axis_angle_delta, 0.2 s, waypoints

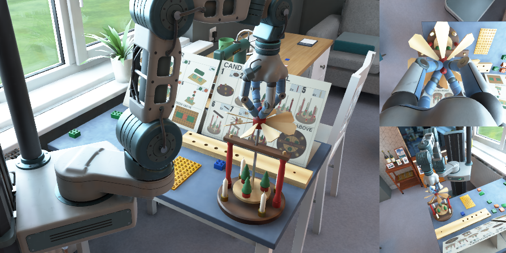R 519 -34 312, 0 0 -100, 18 98 0, 9, tips 0 -12 157, 14 0 157, 0 15 157, -14 0 157. Base. Camera 13 -764 757, 33 80 -50, 92 -38 0

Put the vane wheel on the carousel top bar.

position: 0.0 0.0 -0.3; rotation: 0.40 0.11 -0.91 0.6; gripper: 0.0; thumb: 0.0 2.6 -1.7; index: -3.8 0.1 -3.0; middle: 0.0 -3.9 -3.0; ring: 3.7 0.1 -2.9
base: 0.0 0.0 0.0
